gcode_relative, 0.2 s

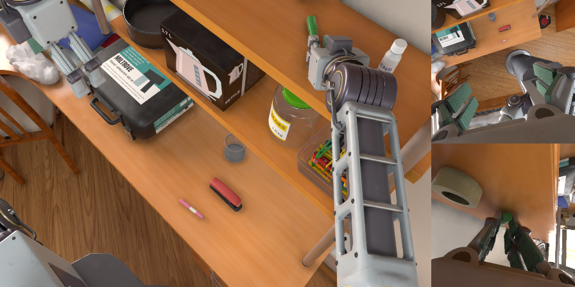R 722 36 1539, 58 61 -54, -72 69 -1, 17. L 333 258 1626, 0 0 -100, 0 -100 0, 112. Camera 224 -195 2095, 33 35 -87, 72 -70 -1

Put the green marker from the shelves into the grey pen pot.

T1 G91 G1 X0.0 Y0.3 Z0.0 A0.1 B0.2 C0.0 S8.8
T2 G91 G1 X0.3 Y-0.3 Z0.0
